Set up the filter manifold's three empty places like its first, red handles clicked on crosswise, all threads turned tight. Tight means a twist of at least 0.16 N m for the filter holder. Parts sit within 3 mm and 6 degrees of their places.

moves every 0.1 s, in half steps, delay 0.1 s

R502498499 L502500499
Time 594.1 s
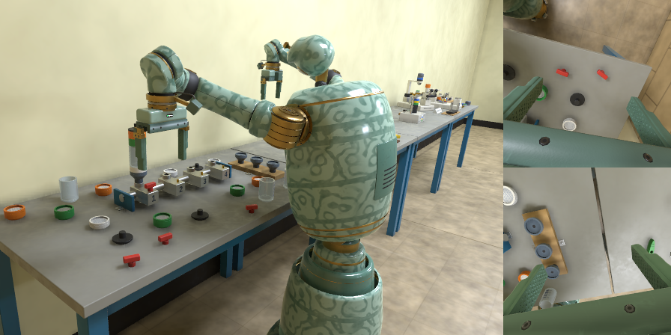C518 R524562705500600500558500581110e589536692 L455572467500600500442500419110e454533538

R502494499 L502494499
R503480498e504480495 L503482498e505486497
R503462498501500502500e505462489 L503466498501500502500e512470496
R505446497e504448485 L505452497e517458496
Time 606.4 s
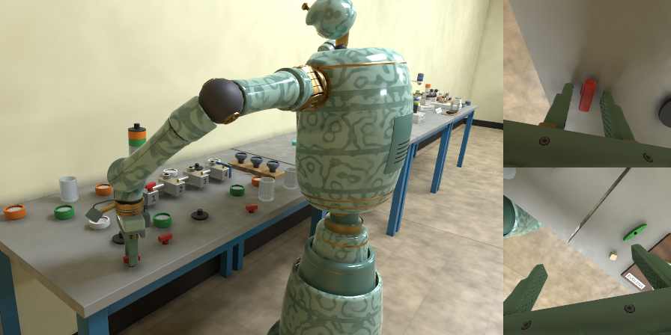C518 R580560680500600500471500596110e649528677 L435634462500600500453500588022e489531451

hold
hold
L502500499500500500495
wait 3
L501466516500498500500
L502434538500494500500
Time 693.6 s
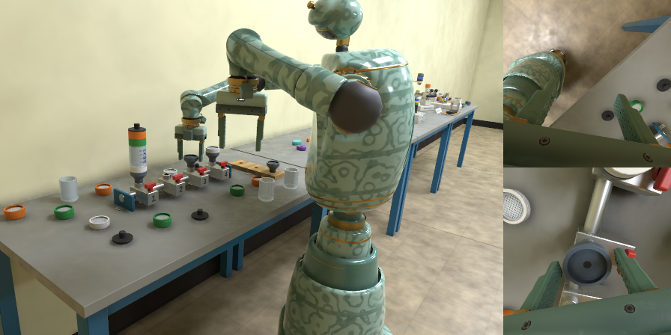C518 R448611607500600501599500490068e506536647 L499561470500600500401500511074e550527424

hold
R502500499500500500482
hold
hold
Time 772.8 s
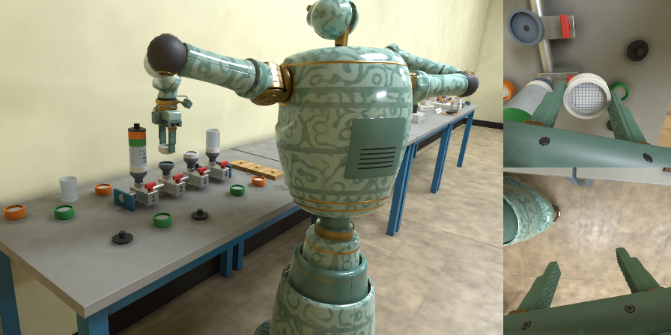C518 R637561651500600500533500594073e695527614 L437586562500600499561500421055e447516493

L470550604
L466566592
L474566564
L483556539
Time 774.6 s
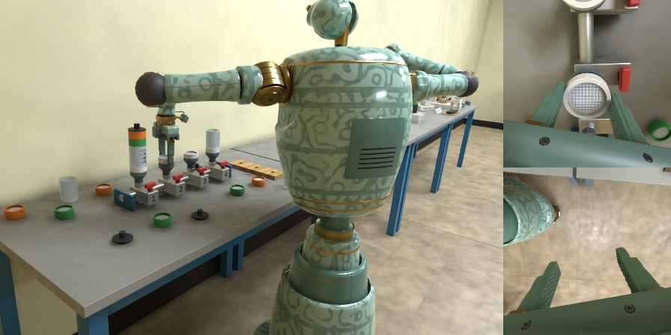C518 R637561651500600500533500594073e695527614 L430606584500600500562500421055e437535514

L502508499
L502510499
L500510500
L500500500
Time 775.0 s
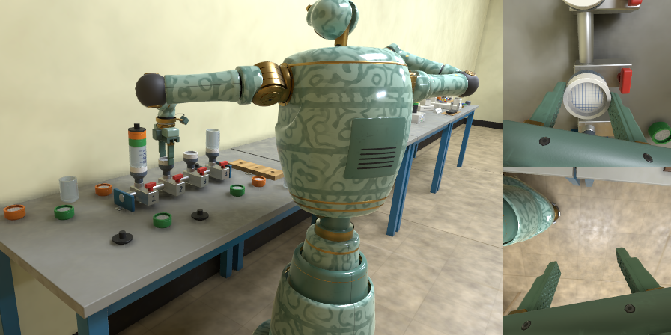C518 R637561651500600500533500594073e695527614 L430607584500600500562500421055e437536514

hold
hold
hold
hold
hold
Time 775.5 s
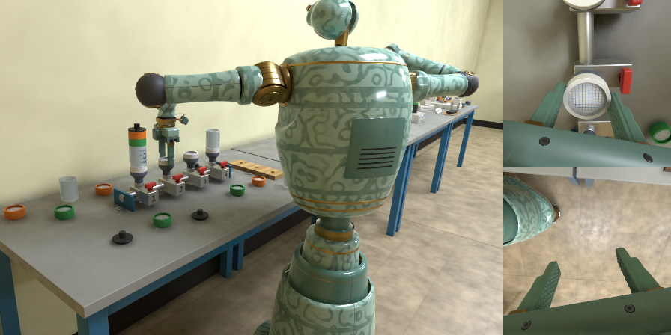C518 R637561651500600500533500594073e695527614 L430607584500600500562500421055e437536514

L500500500500500500515
hold
hold
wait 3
L506466501
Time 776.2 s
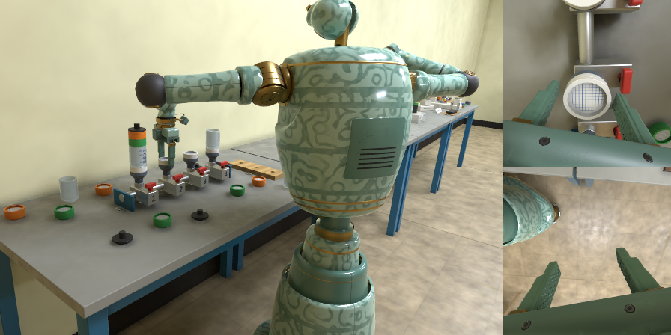C518 R637561651500600500533500594073e695527614 L430608584500600500562500421070e437536514

L518438505
L551434513
L584450522500500500503
L607464531
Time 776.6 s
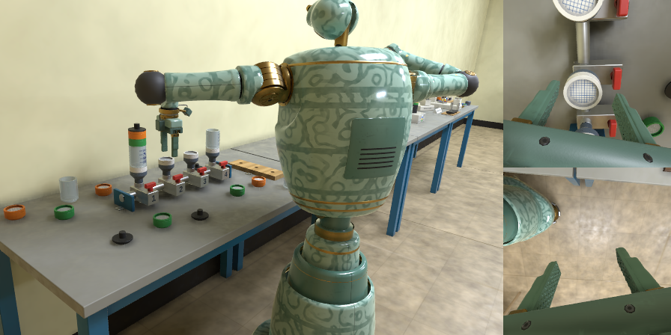C518 R637561651500600500533500594073e695527614 L437597586499600500562500421071e437535515

L616474534499498498500
L622482535
L624486535
L624494535
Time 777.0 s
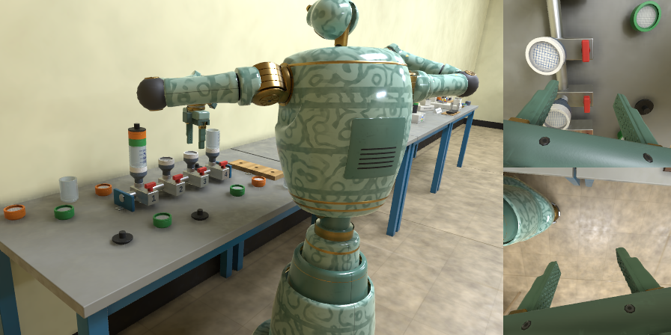C518 R637561651500600500533500594073e695527614 L465592594500600500562500422073e436542528

L624504535502498499500
L623512533
L623516533499498498500
L623518533e539524622
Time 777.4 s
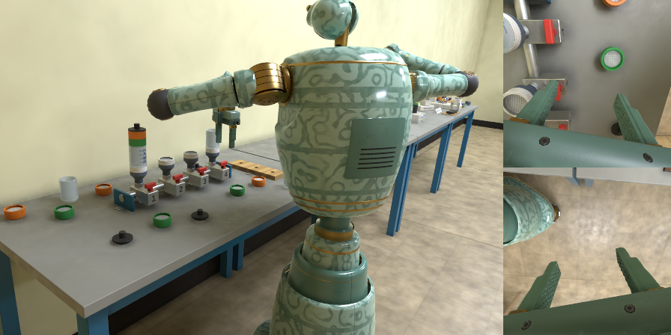C518 R637561651500600500533500594073e695527614 L490594601500600500563500423073e440553551

L622522535e546510619
L621526533502500499500e556504615
L621528533e565504611
L619532531e576502605
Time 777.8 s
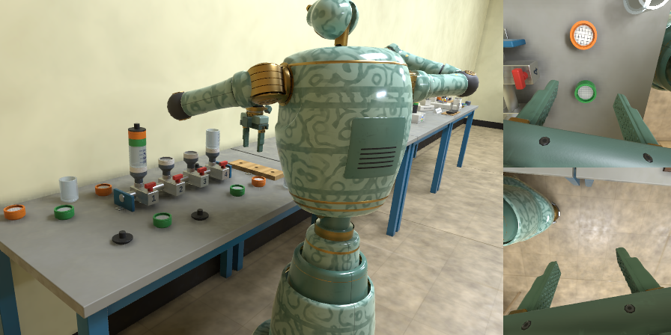C518 R637561651501600500533500594073e695527614 L515599608499600500564500423073e452554576

L618536532500498497500e584500595
L615538532e592506582
L608540529e590504569
L584544522502500499500e571512546
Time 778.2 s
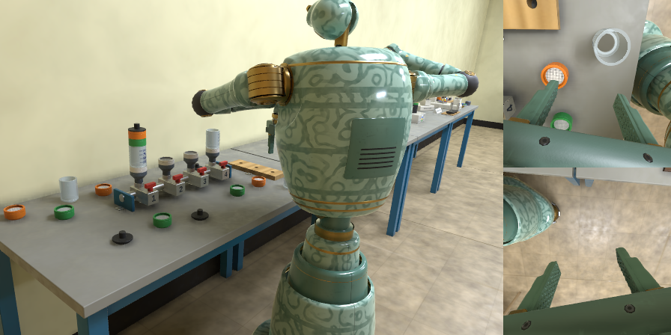C518 R637561652500600500533500594073e695527614 L537606614499600500564500423073e470554594

L552542515e547512526
L523528506e520508508
L507510503
hold
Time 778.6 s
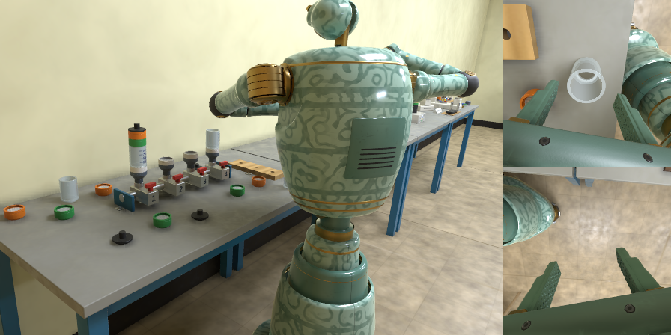C518 R637561652500600500533500594073e695527614 L546613617499600500565501424073e477556598

hold
L497522500
L494542499
L496548498e499520491
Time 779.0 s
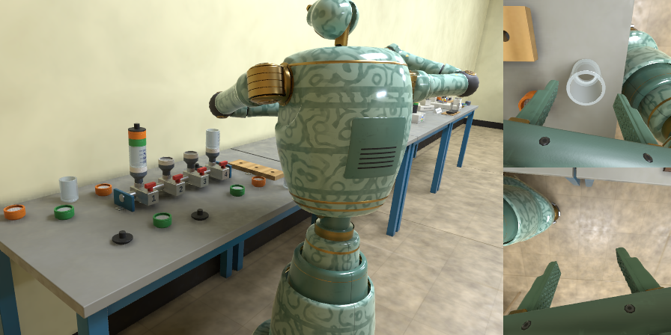C518 R637561652500600500533500594073e695527614 L546616617500600500564500424073e477558597

L498542497e500508497
L499530498e500502500
L500516500
hold
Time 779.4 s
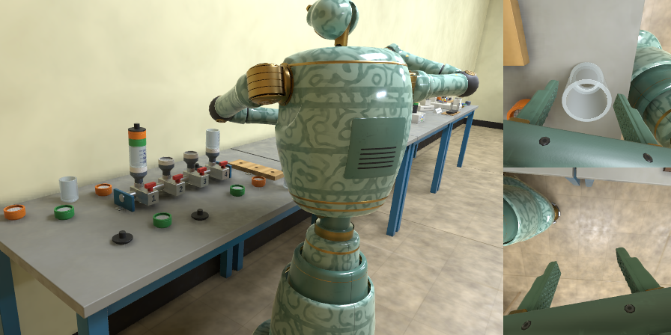C518 R637561651500600500533500594073e695527614 L546624617500600500564500424073e477559596

L500500500
L500498500500500500479
hold
hold
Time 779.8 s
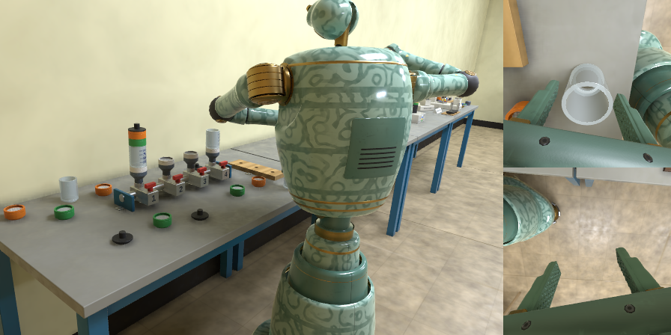C518 R637561651500600500533500594073e695527614 L546624617500600500564500424055e477559596

hold
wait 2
L483464497
L461428496
L429412493499502498500
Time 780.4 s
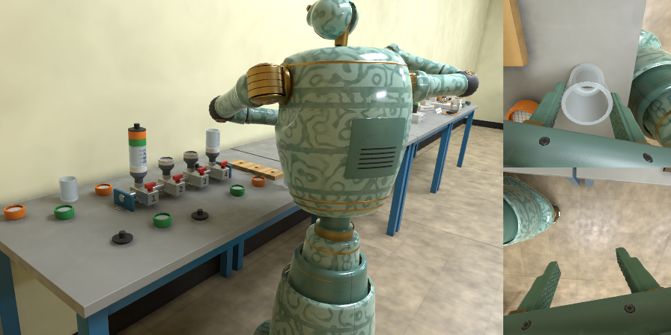C518 R637561652500600500533500594073e695527614 L543619616500600501564500424055e473555596

L405414490
L387418488498502501500
L382424488498504501500
L380428486
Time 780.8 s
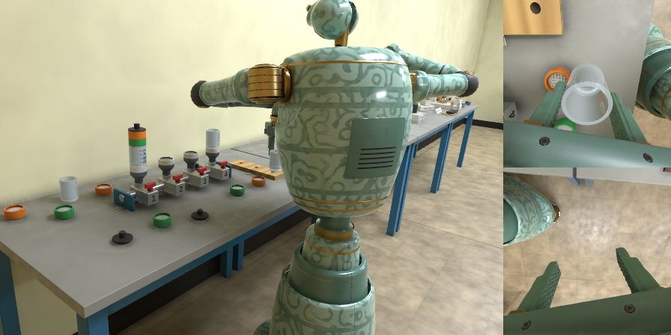C518 R637561652500600500533500594073e695527614 L524602614501600500563500422055e455541584

L379430487498502501500
L376434487500502503500
L375438485
L373442486498502501500
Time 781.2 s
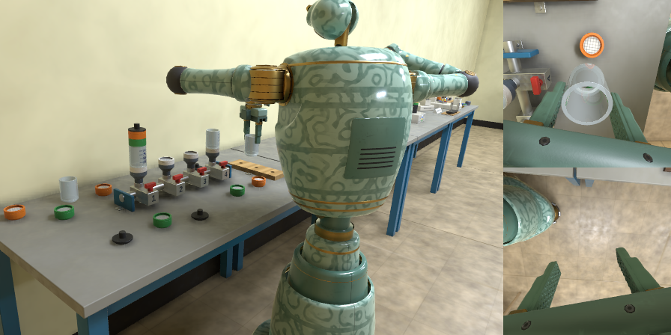C518 R637561652500600500533500594073e695527614 L495586611500600500562500421055e441530564

L369450487500504500500
L365470485
L362492484498502501500
L363510486498502501500
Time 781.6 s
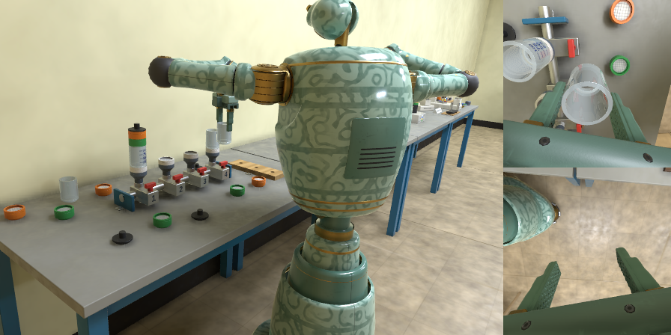C518 R637561651500600500533500594073e695527614 L472580609501600500560500420055e435526544

L370522486
L398534486500502503500
L430538490
L465526495501502502500
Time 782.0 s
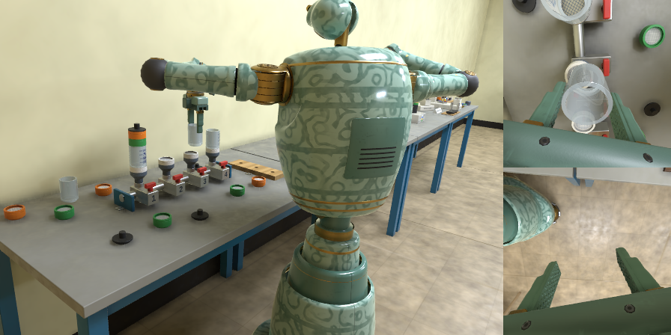C518 R637561651500600500533500594073e695527614 L447586606501600500559499419055e435528536

hold
L499500498
hold
hold
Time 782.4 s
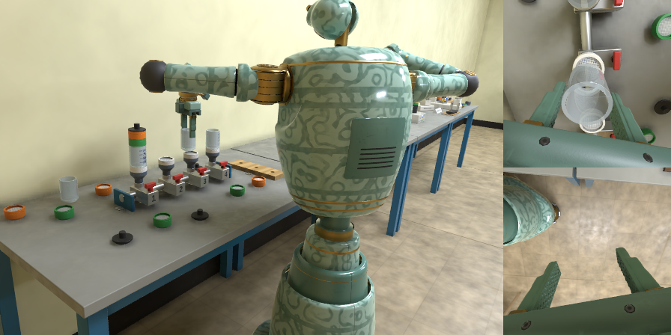C518 R637561651500600500533500594073e695527614 L446587606500600500558500419055e435528535

L504502502
L507504503
L508506504
L508506504
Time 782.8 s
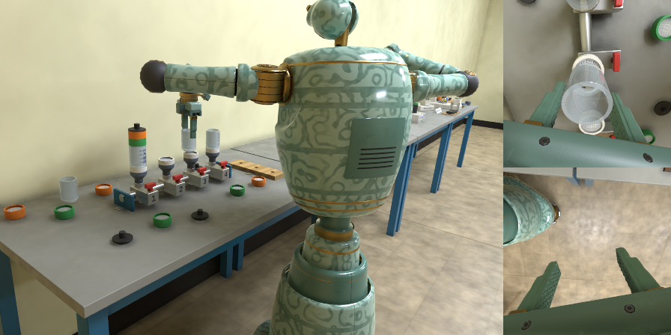C518 R637561651500600500533500594073e695527614 L447588607500600500559500419055e435528536

L509506506
L506506505
L504508502
L502510499
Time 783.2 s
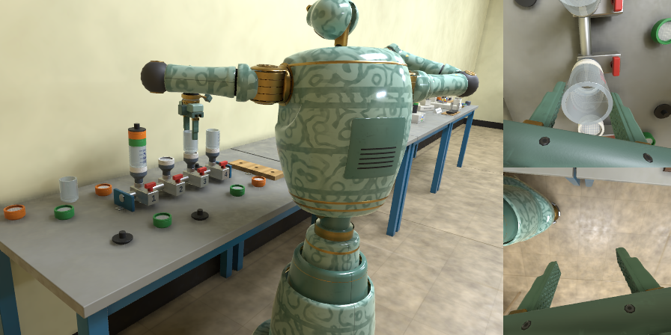C518 R637561652500600500533500594073e695527614 L448590608500600500558500419055e435529537

L502510499
L499506498
L499506498
L499508498
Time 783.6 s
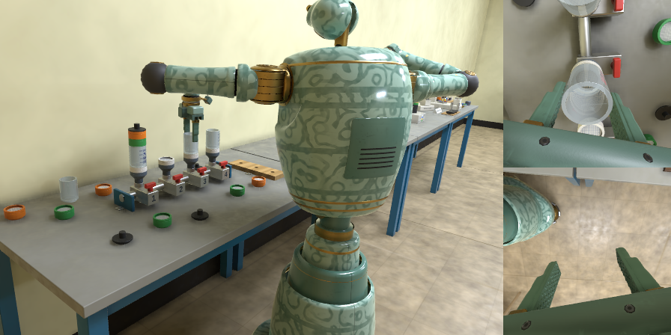C518 R637561651500600500533500594073e695527614 L448592608500600500558500419055e435530537

L502510499
L500498500
hold
hold
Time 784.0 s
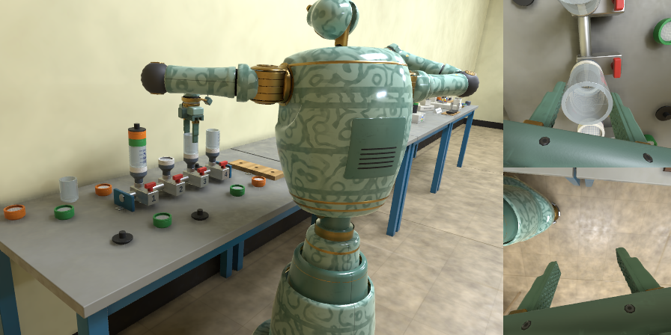C518 R637561652500600500533500594073e695527614 L448592608500600500558500419055e435530537

hold
hold
hold
L502500499500500500515
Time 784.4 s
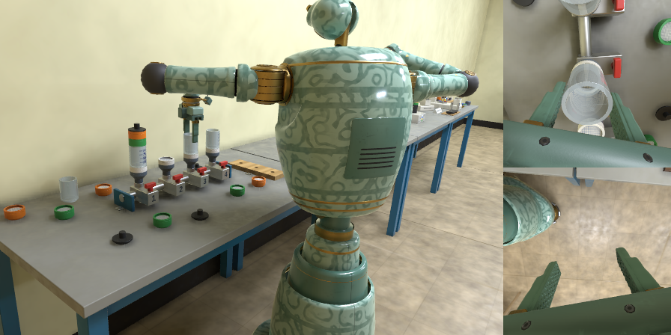C518 R637561651500600500533500594073e695527614 L448592608500600500558500419055e435530537

hold
hold
hold
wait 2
L499462496
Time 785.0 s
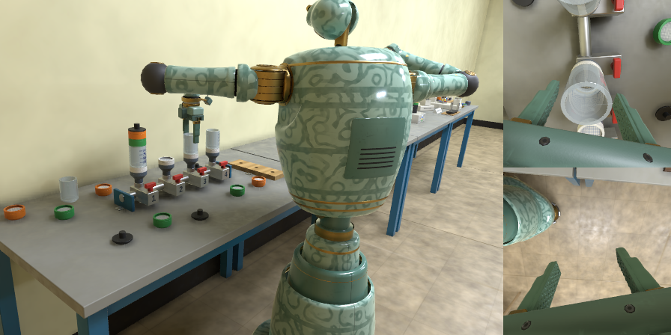C518 R637561651500600500533500594073e695527614 L448592608500600500558500419070e435530537

L498426487
L497420453
L494440414
L489468383
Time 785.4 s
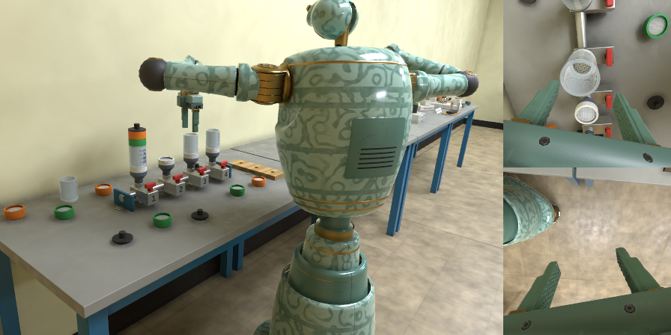C518 R637561652500600500533500594073e695527614 L447578599500600501558501419070e435526527

L489494369497500500503
L491528368
L491554372
L492568376e559522378
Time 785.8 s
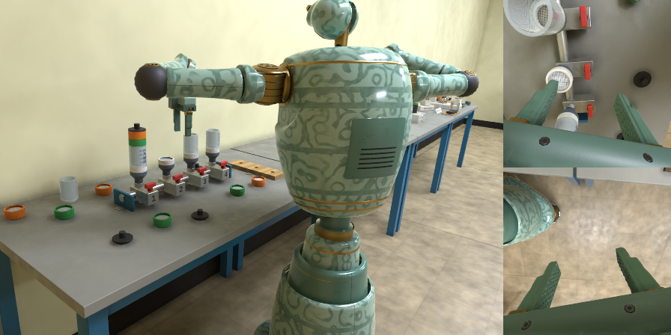C518 R637561651500600500533500594073e695527614 L445583572500600500558500419073e442530500

L491572379e571522382
L491574382e577516397
L490578385e581508407
L492580386e582504421
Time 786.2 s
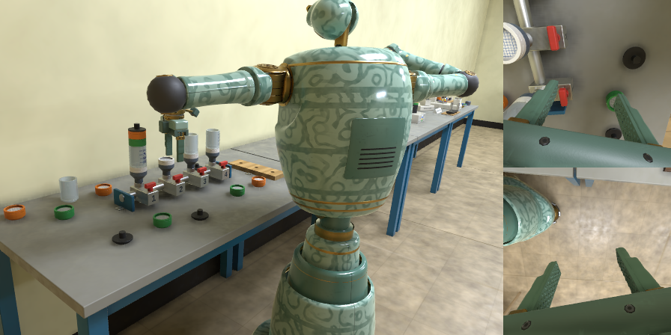C518 R637561651500600500533500594073e695527614 L443601545501600500558500419073e458534478

L491582389e577506436
L492584394498500501500e569504449
L493586400e559506462
L495576423e540512477
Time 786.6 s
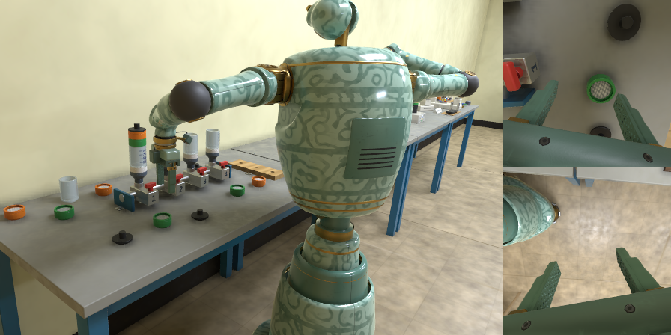C518 R637561651500600500533500594073e695527614 L442619524500600500558500419073e473535466

L496562452e514508492
L497534478
L500510493
hold
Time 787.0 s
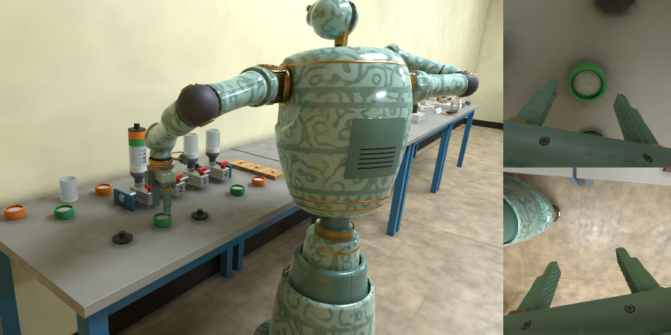C518 R637561651500600500533500594073e695527614 L441625519500600500558500419073e475536465

hold
hold
hold
L500520503
L501540504
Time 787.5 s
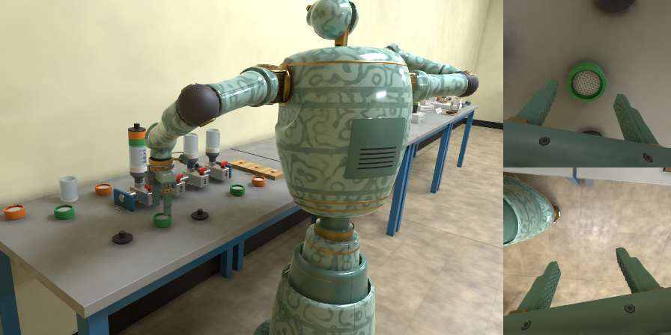C518 R637561651500600500533500594073e695527614 L441626520500600500558500419073e474537466

L501546502
L500538500e493522507
L502524499
L500514500
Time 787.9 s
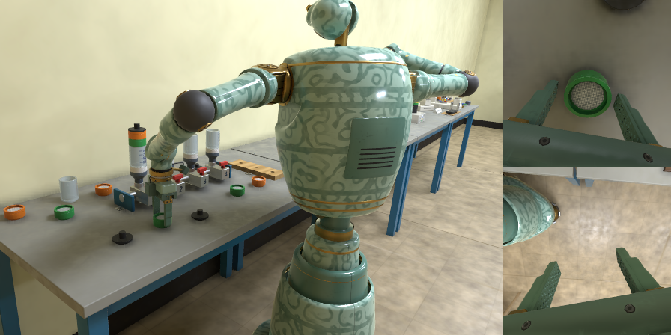C518 R637561651500600500533500594073e695527614 L441635520500600500558500419073e472541467

hold
hold
hold
L502498499500500500478
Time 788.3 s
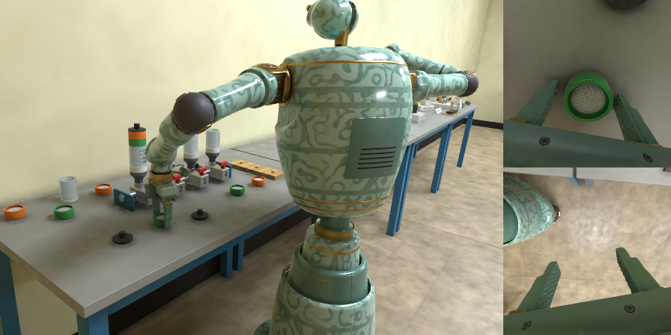C518 R637561651500600500533500594073e695527614 L441635520500600500558500419073e472541468

hold
L500500500
hold
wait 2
L500464514
